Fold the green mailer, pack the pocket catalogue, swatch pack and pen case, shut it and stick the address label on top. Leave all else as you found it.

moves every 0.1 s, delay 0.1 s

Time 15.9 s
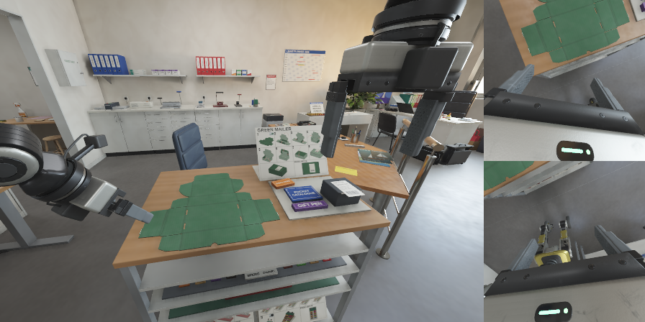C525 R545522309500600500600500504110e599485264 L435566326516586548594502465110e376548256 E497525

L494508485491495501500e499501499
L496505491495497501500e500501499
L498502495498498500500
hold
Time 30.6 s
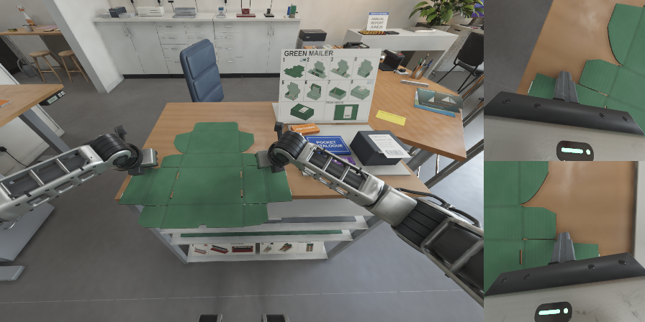C547 R522614356488585552597500523000e584576284 L418613354490585552598500519000e384561266 E500547

R500470506 L500470505
R500465503 L500465503e496486505
R500477501 L500477502
R500492501 L500492501
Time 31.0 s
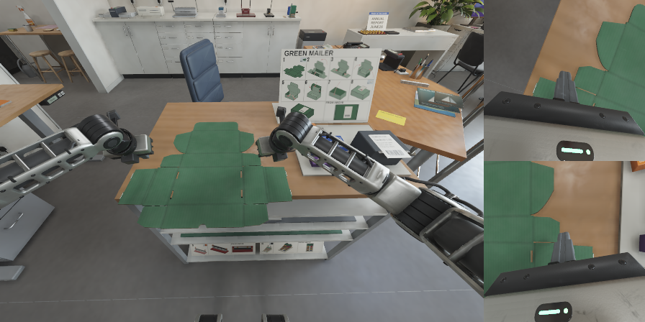C547 R522602358488585552597500523000e584573287 L418602356490585552598500520000e383557267 E500547

hold
hold
R502502486509487495510 L504502505495487491500
R503504471518473490521 L507503510489474481500
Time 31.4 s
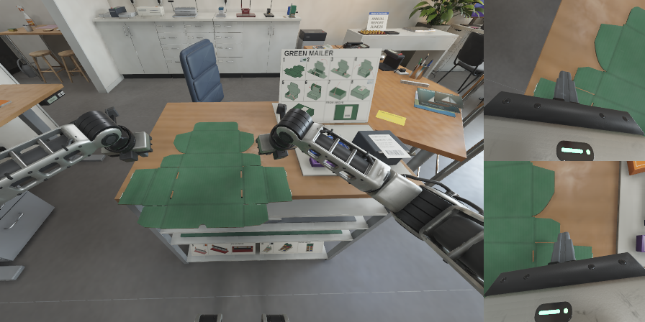C547 R522602356487582555595495530000e587573286 L419602357490587549596496527000e385557269 E500547

R504505464522468487500e544497468 L510502512486470478500
R503503464522468487510 L510502512486469478500
R502503464522468487500 L510502512486469478500
R502504463522468488510 L510502513487469477500
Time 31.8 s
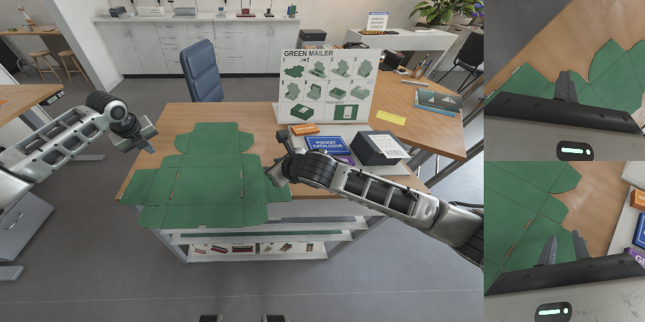C547 R523603340471565570568463563031e605570271 L423603362504596527568477569000e395560280 E500547

R502504462521468488500 L511501513487469478500
R501504462521469487510 L511501513486470478500
R501504462522469487500 L512500515487470478500
R501507462521469488540 L511500515487469478500
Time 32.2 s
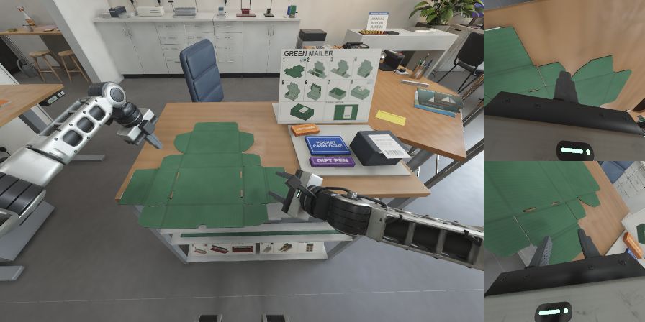C547 R524605324448550569525431568051e617563257 L428603368528595515521479596000e404560289 E500547

R498517470517475491540 L511499515487469478500
R495526480511483494515 L512501516488471479500
R496519490506491497500 L519513517491479485500
R499507497 L525522517495488492500
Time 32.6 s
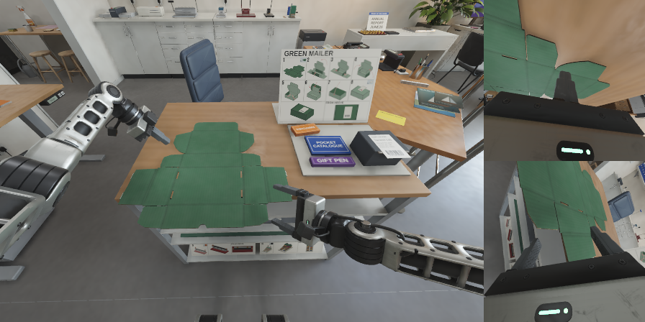C547 R523613314435544562499418557096e620563250 L434605375549586514477497597000e413559295 E500547

L518517511498495497500
L506506504
hold
hold
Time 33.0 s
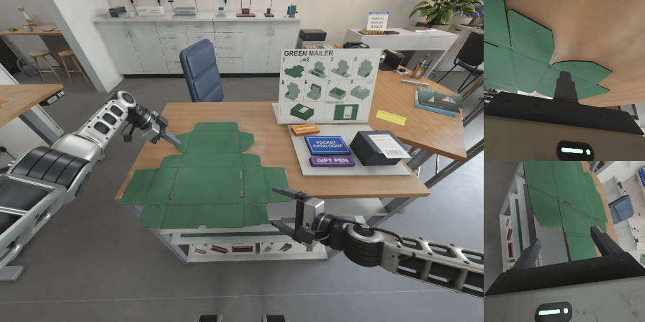C547 R523613314434543562499418557096e620563250 L439609378551585515472500596000e418558298 E500547

R479500500 L499505500
R457500500 L499511500
R448500499e469529531 L499514500
R449500499e466528529 L500512500
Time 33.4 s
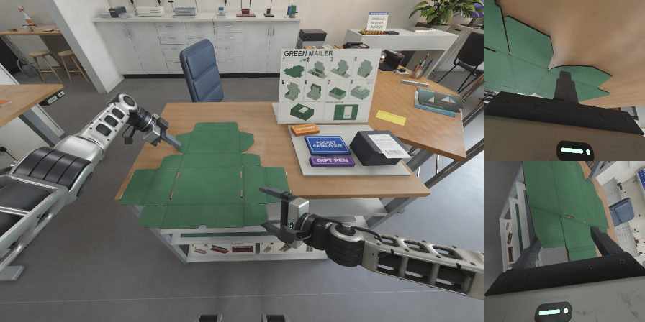C547 R508613314434543562499418557096e611572258 L438613378551585515472500596000e419558298 E500547

R450500499 L501506500
R453500498
R471500500
R490500500499500500476
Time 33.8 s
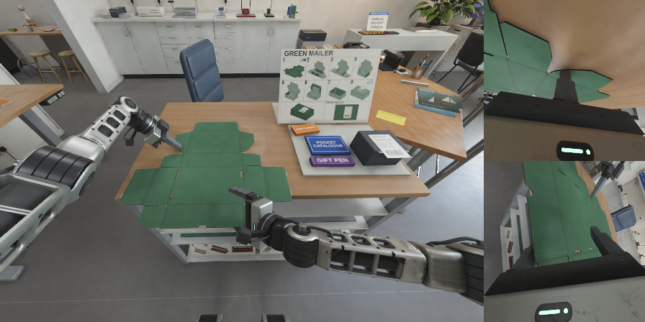C547 R490613313434543562499418557096e599581266 L438614378551585515473500596000e420558299 E500547

R500499499
R501498498500500500464
R501498498
R500498498500500500476
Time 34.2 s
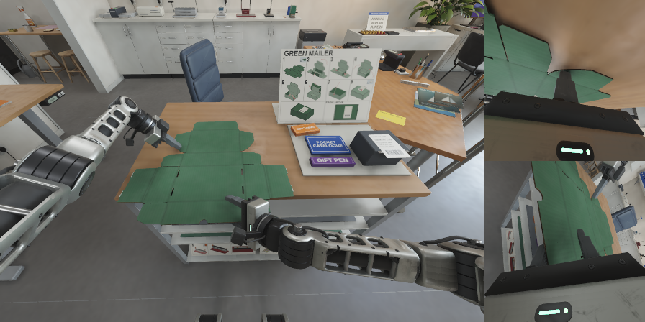C547 R490612313435544562499418557049e597582267 L438614378551585515472499596000e420558299 E500547

R500498497
R500498497500500500490 L500505499
R500498496500500500490
R500500496499499500492
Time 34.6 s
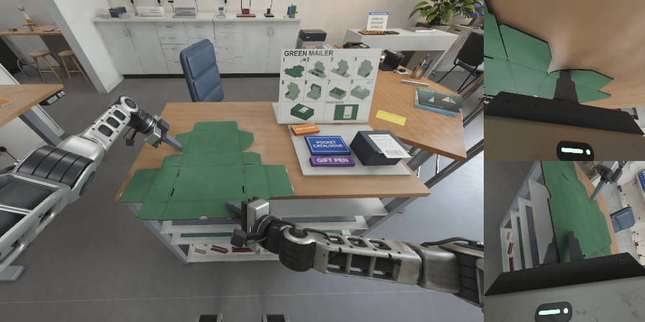C547 R490611312435543562500417556016e597582266 L439614378551584515473499596000e420558299 E500547

R501500497498499500492
R501502497498500499495
hold
hold
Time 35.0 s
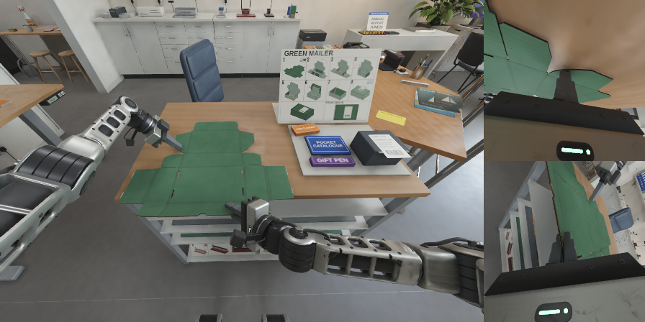C547 R489610312435542563499417556003e597582266 L439614378552584515473500596000e420558299 E500547

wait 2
R502487501489500500500
R501472504480500500500
R501467509477500500500
R500469512477500500500
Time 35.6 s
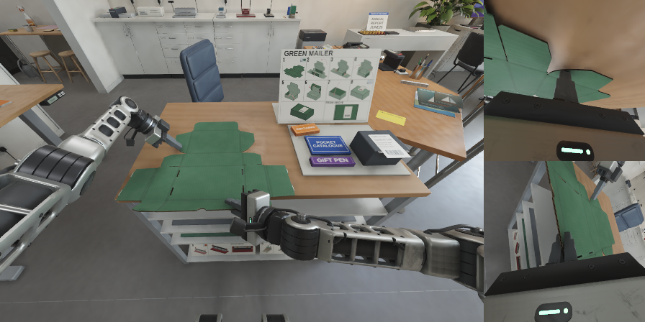C547 R490602313435553554499428569003e597574277 L439614378552584515473500596000e420558299 E500547

R499469515478500500500
R499470518479500500500
R498471522480501500500
R498472526480501500500
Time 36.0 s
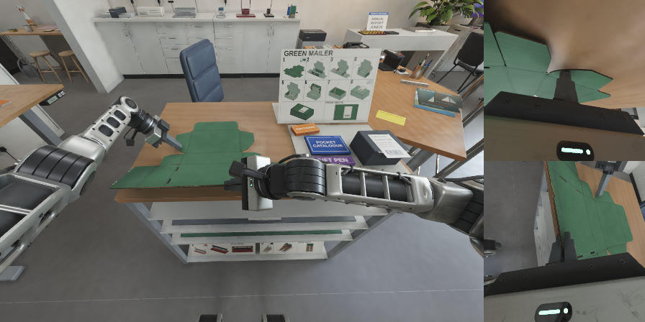C547 R490589319435568534497453588003e596558290 L439614378551584515473499596000e420558299 E500547

R498474530482501500500
R498477532483502501500
R498480535485503501500
R498483537486502501500
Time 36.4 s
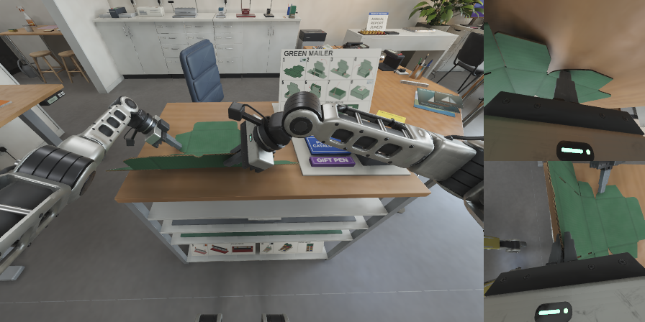C547 R490578330436575514496478598003e590549298 L439614378551584516472499596000e420558299 E500547

R498487539487502500500
R498490540489503500500e475488514
R499494541490503501500
R499497539491502501500
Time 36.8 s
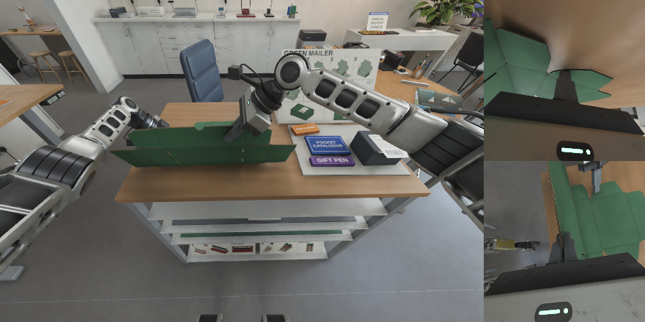C547 R489572345436577500496497600003e579544304 L439614378551584516472499596000e420558299 E500547

R500500526
R501501512499503500500
R501502505
R501503501
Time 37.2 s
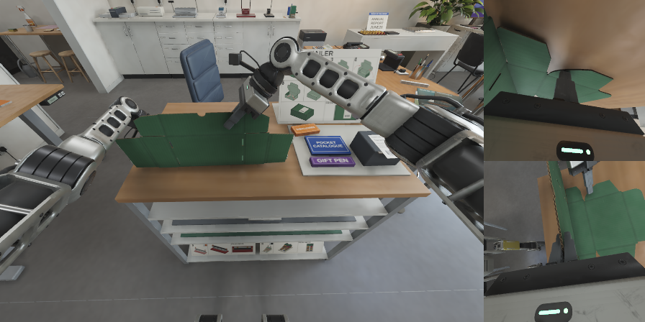C547 R489570353436577494496504600003e573543306 L439614378552584515473499596000e420558299 E500547

R502505487502503500500
R502508470503502500500 L497502498
R502512463503502501500 L485491496499499500500
R501516462502502501500e526510487 L472478494500498499500
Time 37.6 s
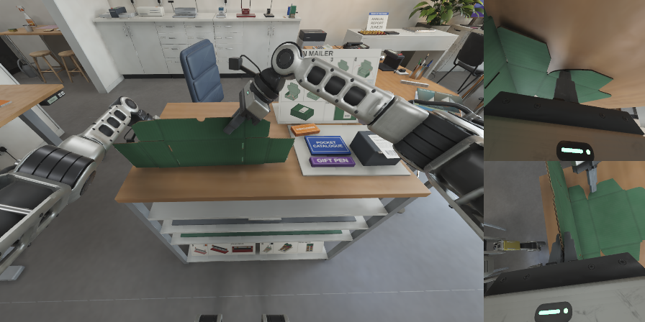C547 R489572344436577497496501600003e582546302 L438614378551585515473500596000e418558298 E500547

R500520462502501500500 L465475489502496495500
R500524464 L465483483503493491500e462513472
R500529468501500500500 L472494482505490487500
R501532472501500500500 L482503484506488485500
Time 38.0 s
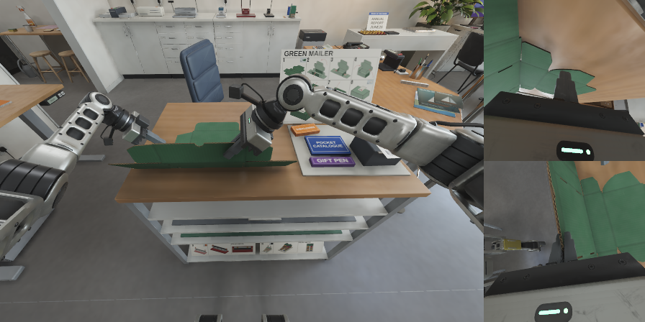C547 R489580330436577501498498600003e588550298 L425605373556580521466499594000e407561291 E500547

R501536477502500500500 L492512487507487484500
R501538481503500500500 L499515490508487484500
R500538485502500500500 L501511494505492490500
R500537490501500500500 L500504498502497496500
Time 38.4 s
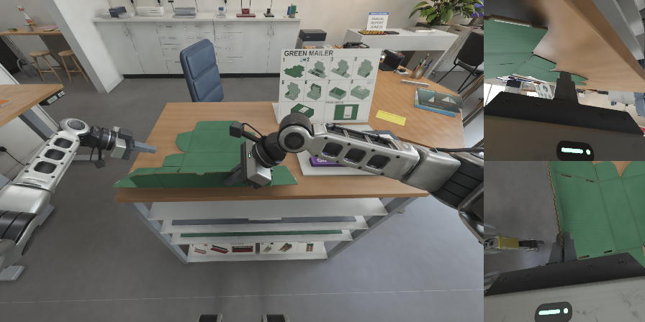C547 R490594319436576505498492600003e593557292 L420609367567563540449500586000e399573275 E500547

R500532494501500500500
R500524497501500500500
R500513498
hold
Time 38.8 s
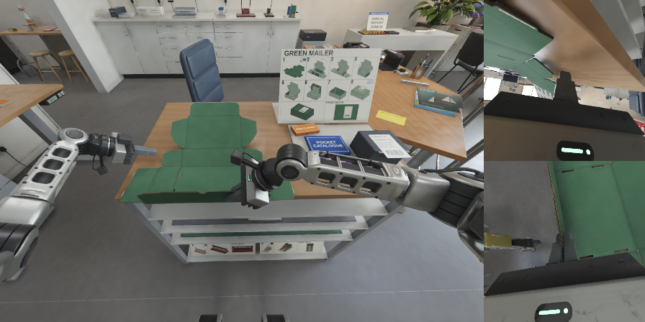C547 R490608316436576507498489599003e593563289 L420610367568560543447500585000e399574273 E500547

hold
R500501500 L515507499501502498500
L529510497502505496500
L529498495502512497500
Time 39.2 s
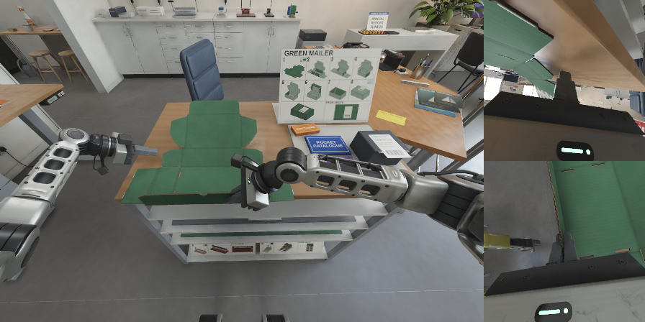C547 R490608316436576508498489599003e593564288 L425612366570558542449500586000e401577273 E500547

L523483491501519499500
L520476486500518500500
L521477482500514500500
L525483482500508500500
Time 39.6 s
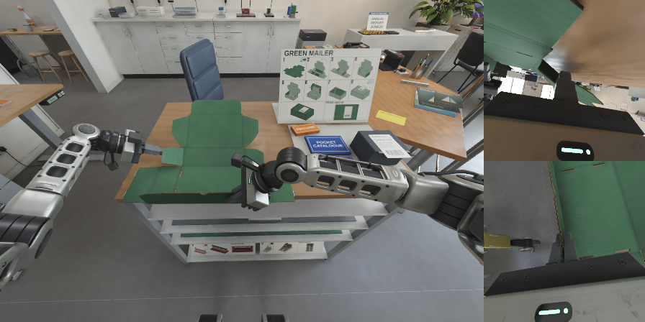C547 R490608316436576508499489599003e593564288 L434604362579556525470499595000e402574276 E500547

L530491486
L533501493
L534508499
L530517505
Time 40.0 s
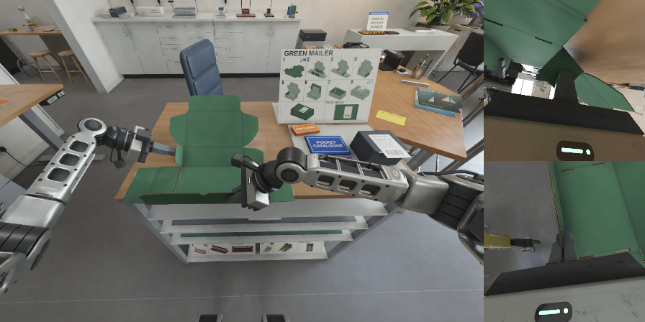C547 R490608316436576508499489599003e593564288 L447602357580556522474499597000e404579273 E500547

L524521508
L514516505
L503505499
L486493481e482500481
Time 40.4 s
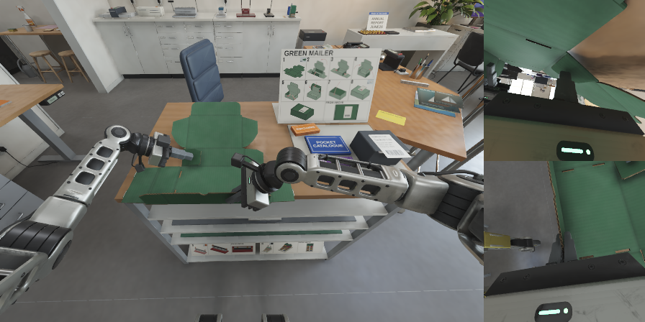C547 R490608316436576508499489599003e593564288 L456608359580556522474500597000e409580275 E500547

L472485463e467499464
R499501499500499500500 L464484455500501498500
L463487455500503497500
L460491457500506496500
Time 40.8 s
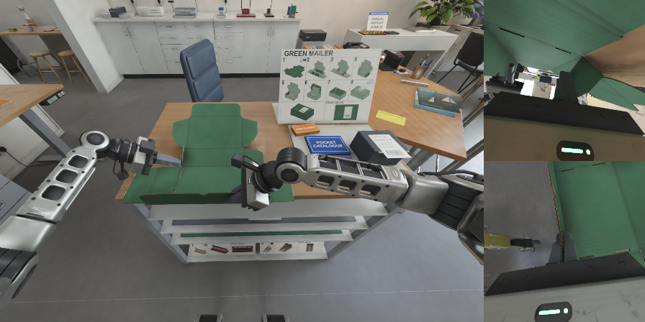C547 R490608316436576508499489599003e593564288 L444603344581555521475500597000e395580258 E500547

L457495458501508495500
L459498458501508494500
L466501456501507494500
L483505452
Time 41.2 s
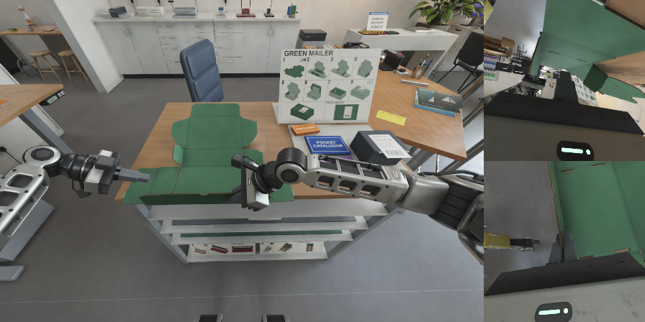C547 R490608316436576508499489599003e593564288 L429601327585550515483500599000e388576248 E500547

L500508453500502499500
L514507475
L522504503
L522501522
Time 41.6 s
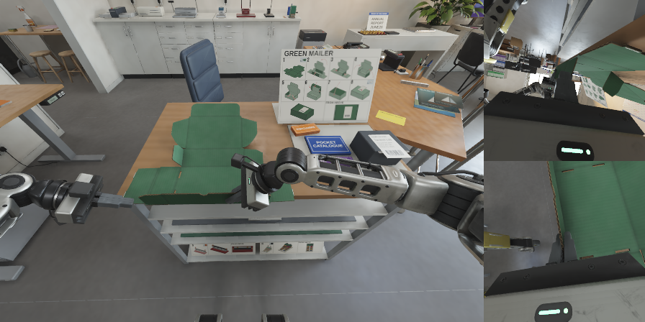C547 R490609316436576508499489599003e593564288 L429604311587547512487500599000e386576234 E500547

L518499530
L519498531
L523500527500502500500
L525501519500509500500
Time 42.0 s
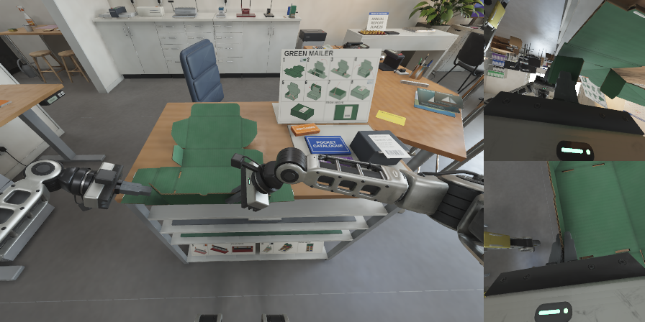C547 R490608316436576508499489599003e593564288 L438604323587547511488500599000e391579247 E500547

R500501500 L526501511500517500500
L526502503500520500500
L527502496500518500500
L527502486500511500500
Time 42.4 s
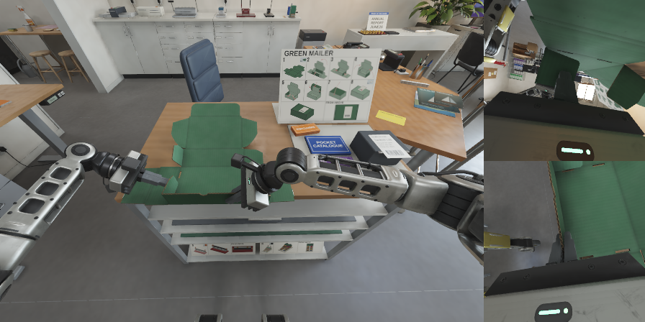C547 R490608316436576508499489599003e593564288 L447604327588547492509500600000e396580259 E500547

L524502480
L515502484
hold
hold
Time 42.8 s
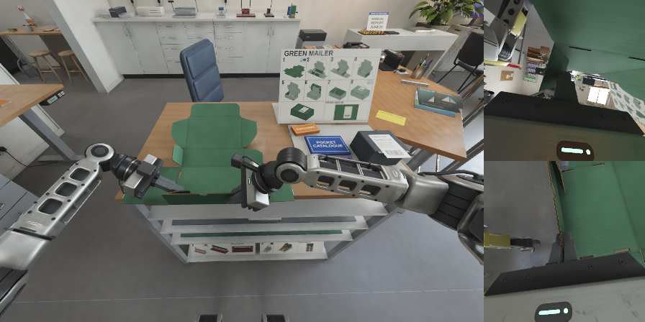C547 R490608316436576508498489599003e593564288 L457605321586547483519500598000e398582259 E500547

hold
hold
hold
L484493516
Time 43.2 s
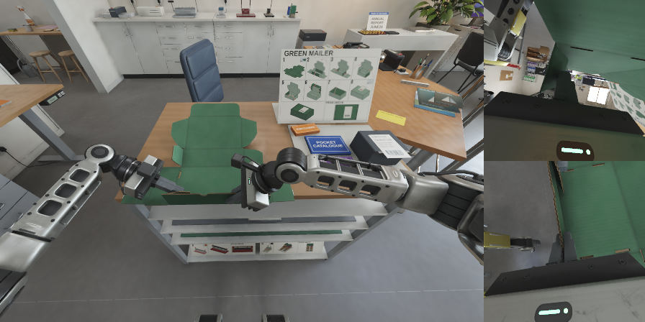C547 R490608316436576508498489599003e593564288 L457605320587547484519500598000e398582258 E500547

L467487530
L457489525502500500500
L457497510506499500500
L466504495517496500500
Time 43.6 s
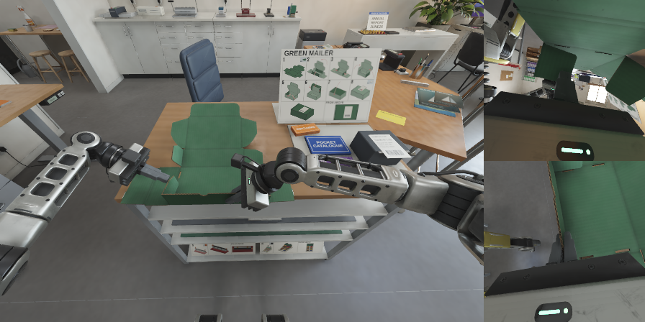C547 R490608316436576507498489599003e593564288 L443601329587547485518498598000e397578265 E500547

L479509485527494501500
L486510480532493501500
L487509479532493501500
L487509480532493502500e504511439
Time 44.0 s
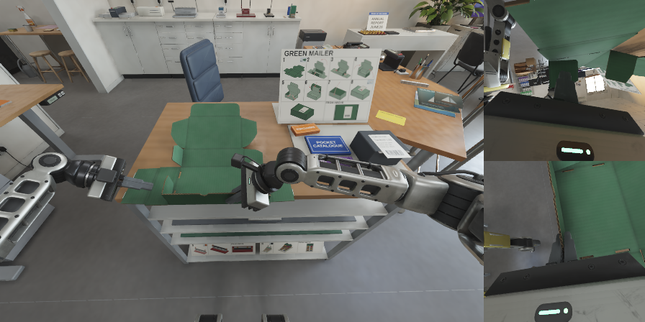C547 R490608316436576507498489599003e593564288 L434605323586549512510459591000e390579248 E500547

L487509480533494503500e515514442
L487512480533495507500
L488514481533496512500
L489516483534498515500
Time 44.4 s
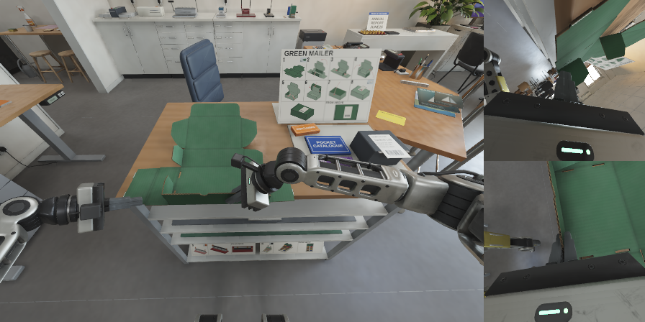C547 R490608316436576507498489599003e593564288 L427610313579541546510418556000e398585217 E500547

L491517486533498516500
L498523498524499512500
L506528511513499507500
L512519520506500503500
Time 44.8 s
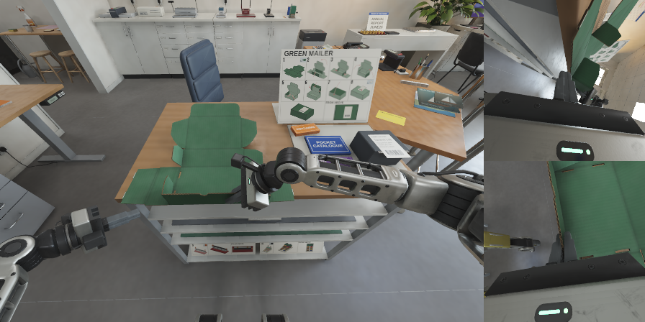C547 R490608316436576507498489599003e593564288 L426619312571535562525406524000e410591211 E500547

L513505520
L510491515
L506482509
L505474504
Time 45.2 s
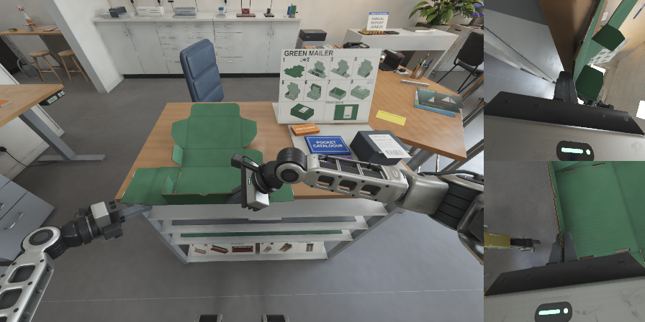C547 R490608316436576508498489599003e593564288 L430618318571534562526406522000e411593215 E500547

L507471502
L513472501
L519474501
L525480501
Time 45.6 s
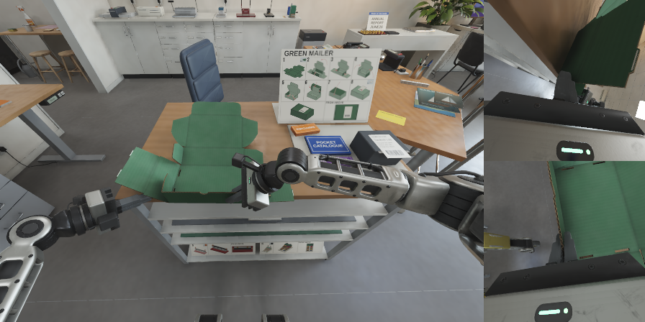C547 R490608316435575508499489599003e594564288 L434607319571535562526406523000e408591214 E500547

L526486501
L517492500
L505496497
L492497481501502501500
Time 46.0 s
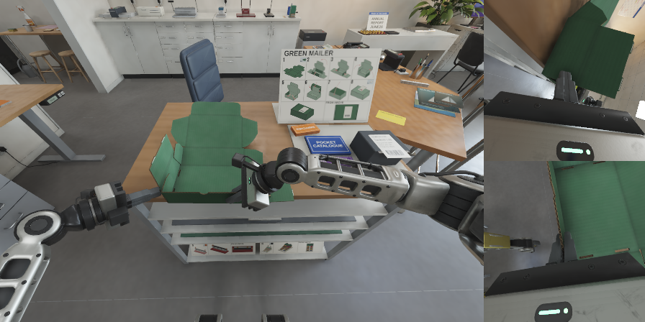C547 R490608316435576508499489599003e594564288 L442601319570535562526406522000e409591213 E500547

L484495466503505503500
L490492474507514510500
L501490491512524518500
L506489500515529521500
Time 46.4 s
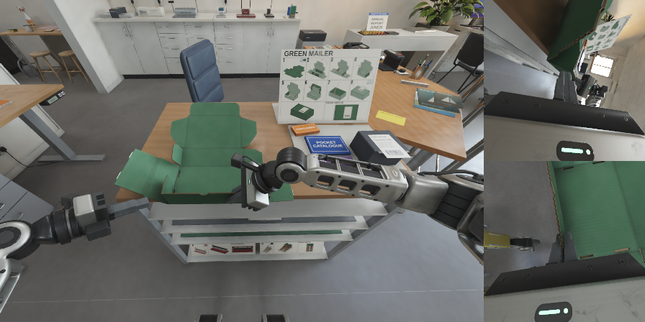C547 R490608316436576508498489599003e593564288 L439598309576540551543410505000e403586210 E500547

L507490500515529522500
L507491500515529522500
L507492501515529522510
L509495502515529521509
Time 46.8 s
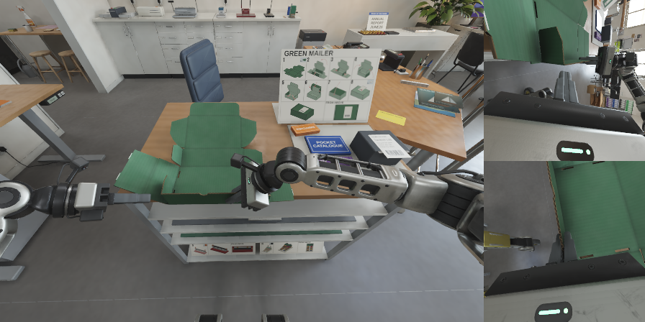C547 R490608316436577507498489599003e593564288 L442594309578554530562428468000e393582221 E500547

L511497503514528521506
L512498503515528522500
L513499504515529522512e494489540
L513500505515529521500e500493541
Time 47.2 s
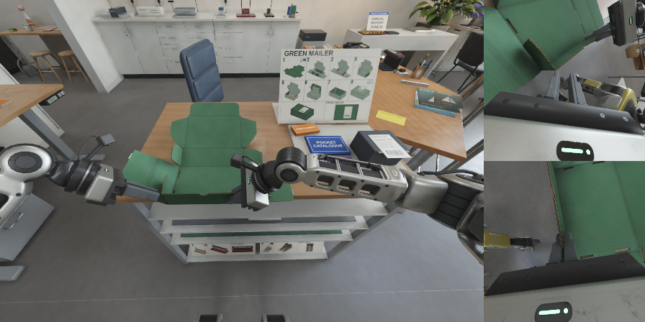C547 R490609316436577507498489599003e593564288 L447593310566574512557461428025e385575237 E500547

L513500506515528521509e504495540
L512499506515528522500e508496539
L512499506515528521506e512497537
L512503506513525518500
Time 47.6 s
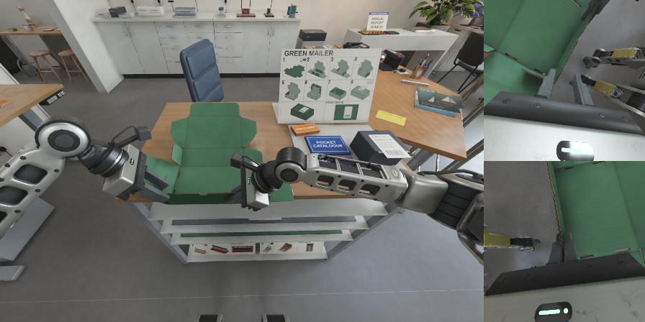C547 R490609316436577507498489599003e593564288 L453593313539592507522498403040e388572259 E500547

L512508506510520515500
L511517506506511509500
L510526505503504503500
L509531503
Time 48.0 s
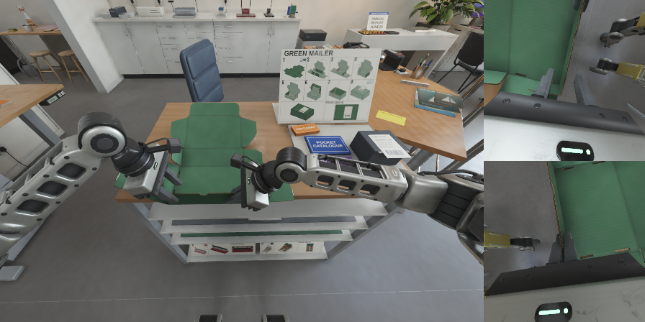C547 R490609316436577507498489599003e593564288 L458600316527596511502510401040e393574265 E500547

L508530503500500500500
L505518502
L502506501500500500460
hold
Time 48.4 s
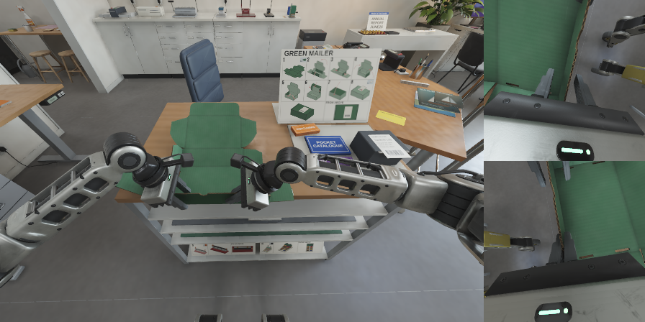C547 R490609316436577507498489599003e593564288 L460608316527596510502510401029e395577263 E500547

L500500500
hold
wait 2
R499501499499499501523
hold
